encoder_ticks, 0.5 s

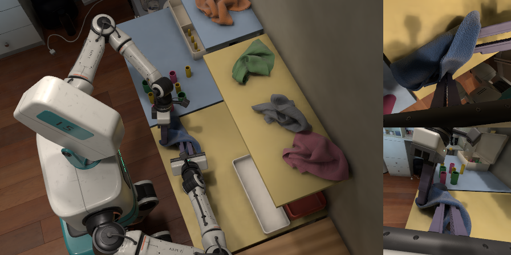R joints 73 33 -108 115 35 -13 33, 372 115 64, 14 87 -47, 99 -16 0, 14. L joints 101 57 -122 124 -76 59 -139, 302 170 36, -22 -30 -93, -23 -91 34, 4. Torso joints 302. Base. Camera 267 -600 1515, 9 46 -88, 93 -35 -9
2882,2420,825,3354,2443,1901,2425,14,3198,2701,663,3462,1181,2717,469,4,302,0,0,2048

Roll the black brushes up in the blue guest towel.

2915,2476,799,3399,2456,1921,2416,14,3190,2707,656,3473,1165,2709,477,0,302,0,0,2048
